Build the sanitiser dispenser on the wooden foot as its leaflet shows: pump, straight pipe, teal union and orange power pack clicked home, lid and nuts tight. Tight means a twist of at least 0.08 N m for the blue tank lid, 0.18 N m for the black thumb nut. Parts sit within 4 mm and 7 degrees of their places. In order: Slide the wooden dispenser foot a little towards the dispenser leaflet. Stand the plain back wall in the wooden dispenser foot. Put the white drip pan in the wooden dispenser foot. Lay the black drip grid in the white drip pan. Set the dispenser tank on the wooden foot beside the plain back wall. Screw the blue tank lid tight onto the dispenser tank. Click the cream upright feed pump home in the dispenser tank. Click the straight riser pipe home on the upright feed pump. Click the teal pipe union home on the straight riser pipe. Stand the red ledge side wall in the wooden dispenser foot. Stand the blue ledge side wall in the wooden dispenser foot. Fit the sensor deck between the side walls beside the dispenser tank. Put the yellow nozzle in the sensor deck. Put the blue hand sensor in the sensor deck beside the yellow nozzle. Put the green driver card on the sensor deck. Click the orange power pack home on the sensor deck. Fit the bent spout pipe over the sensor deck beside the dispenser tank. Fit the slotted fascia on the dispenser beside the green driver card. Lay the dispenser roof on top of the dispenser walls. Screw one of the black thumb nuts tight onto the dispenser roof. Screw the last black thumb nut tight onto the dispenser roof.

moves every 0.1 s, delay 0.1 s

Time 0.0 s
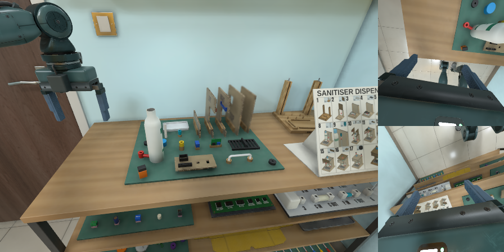C530 R612550303500600501400500500110e627515232 L430552348500600501600500500110e394510282 E499530

hold
E490490
E467466
E441440
E426425
E435434
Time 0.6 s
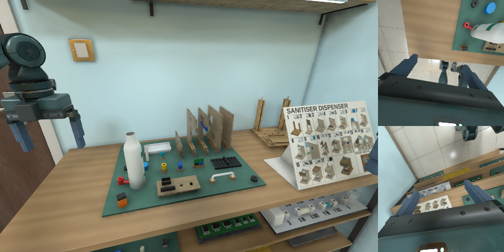C516 R591556327500600501403500477110e622520261 L404557328500600501597500523110e384516256 E486516

hold
hold
hold
hold
hold
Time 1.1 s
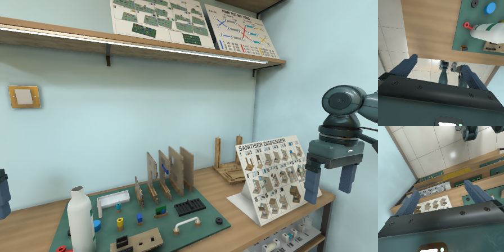C510 R581558336500600501405500468110e618523273 L394560319500600501594500533110e382518245 E480510

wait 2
R489500496 L500500488500500500460
R476500493 L500500475500500500460
R464499488 L499502461500500500460
R458500487 L499505453500500500460
R462500488 L500508450500500500460e483512455
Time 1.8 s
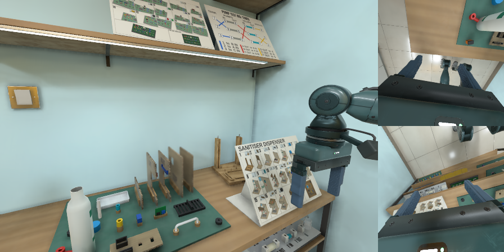C510 R565558331501600501405501468110e614516275 L394561301500600502594500533075e375521232 E480510

R472500491500496501460 L500511450500500500460e486515456
R485500495500478501460 L500514450499500500460
R495500498500459500460 L499517451
R500500500500449500500 L500519452
R501500501500448500460 L500519454
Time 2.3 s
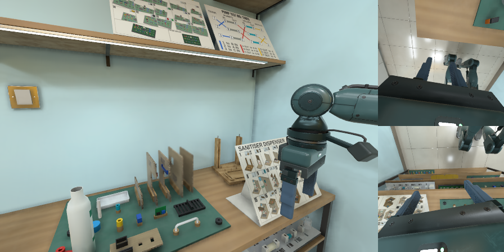C510 R559558329500600501434501425100e613516278 L393569277499600501594500533034e368534208 E480510

R500500500500447500460 L500516462
R500500500500447500460 L500513472
R500500500500448500460 L500507486
R500500500500447500468
R500501500500446500500 L500500500
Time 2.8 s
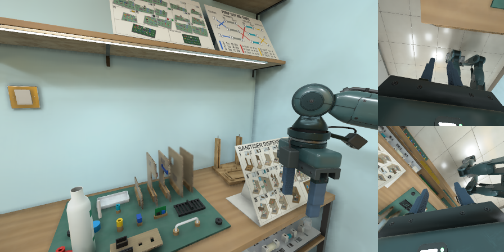C510 R559558329500600501535501406050e614521281 L393574265499600501594500533030e367544198 E480510

R501501500500447500500
R500500500500447500500
R500500500500450500500
R500500500500470500500
R500500500500488500500
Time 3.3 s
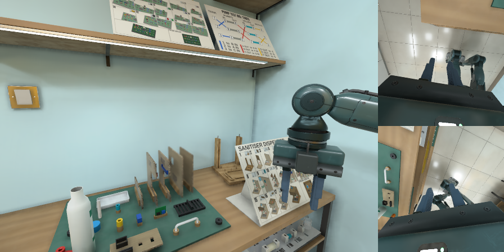C510 R559558329500600500590500456041e615524283 L393574265500600501594500533030e367544198 E480510

hold
hold
hold
R500496500e500498501 L500496500e500496498
R500490500e500492501 L500490500e500490498
R500484500e500485500 L500484500e500484499
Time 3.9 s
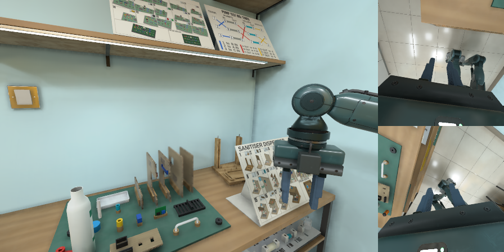C510 R559557329500600500591500457041e615524283 L393574265500600501594500533030e367543198 E480510

R500479500e500480500 L500479500e500481500
R500474500e499476500 L500474500e500478501
R500476500e499477500 L500476500e500478500
R500480500e500479500 L500479500e500480499
R500481500e500480500 L500481500e500480499
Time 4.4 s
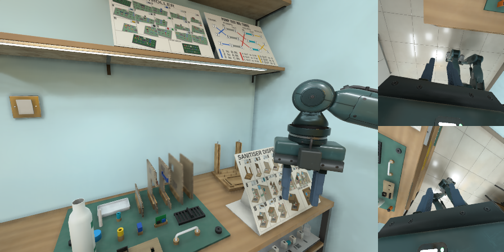C510 R559556329500600500590500457041e615522283 L393572265500600501594500533030e367542199 E480510

R500480500e500480500 L500481500e500480499
R500480500e500480500 L500480500e500480499
R500479500e500479500 L500479500e500480499
R500480500e500480500 L500480500e500480499
R500481500e500481500 L500481500e500481499
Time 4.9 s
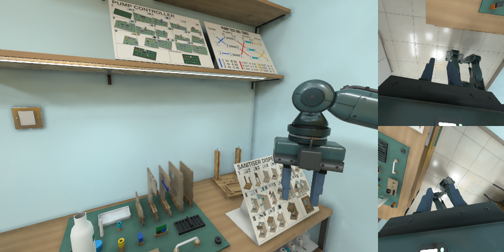C510 R559556329500600500590500457041e614522283 L393572265500600501594500533030e367542198 E480510

R500482500e500482500 L500482500e500482499
R500482500e500482500 L500482500e500483500
R500483500e501483500 L500483500e500483499
R500484500e501482500 L500483500e500483499
R500487500e502483500 L500486500e500483498
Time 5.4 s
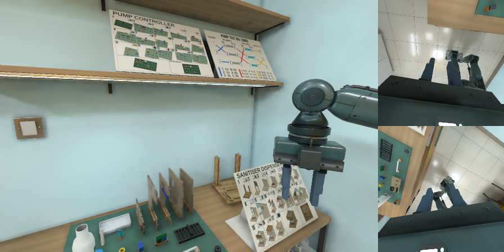C510 R559556329500600500590500457041e615524283 L393572265500600501594500533030e367543198 E480510

R500491500e501489501 L500492500e500488498
hold
hold
L500499500
hold
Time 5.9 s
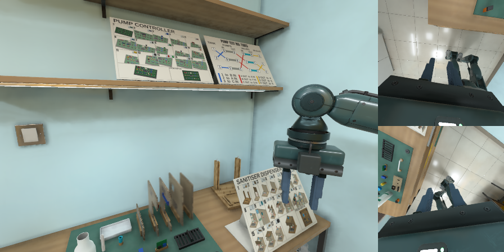C510 R559558329500600500590500457041e615525283 L393574265500600501594500533030e367544198 E480510

hold
B500499501
B500497505
B500494512
B499490519
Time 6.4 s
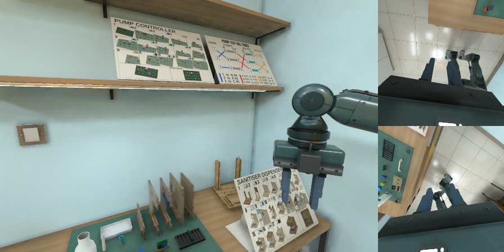C510 R559558329500600500590500457041e615525282 L393574265500600501594500533030e367544199 E480510

B499486525
B499483531
B499480537
B499476543
B499473548
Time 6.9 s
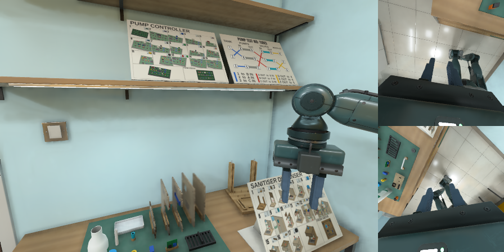C510 R559558329500600500590500457041e615525281 L393574265500600501594500533030e366544200 E480510

B500471552
B500469557
B499467561
B499465564
B500464566
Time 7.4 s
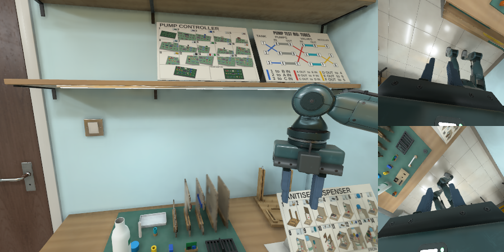C510 R559558329500600500590500457041e615525284 L393574265500600501594500533030e367544198 E480510

B500463568
B500462570
R500500500 B499460572
B499461571
B500461571
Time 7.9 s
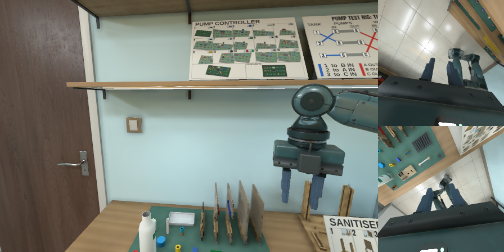C510 R559558329500600500590500457041e614525280 L393574265500600501594500533030e365544201 E480510

B500462570
B500462569
B499463567
B499465563
B499467560
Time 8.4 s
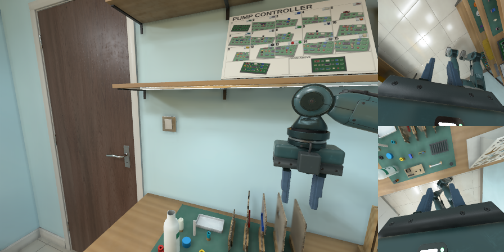C510 R559558329500600500590500457041e615525283 L393574265500600501594500533030e367544198 E480510

B500469556
B500472551
B499474547
B499477542
B499481536
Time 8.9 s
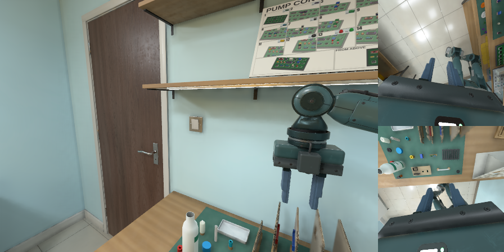C510 R559558329500600500590500457041e615525283 L393574265500600501594500533030e367544198 E480510

B499484530
B499487524
B500491517
B500494511
hold
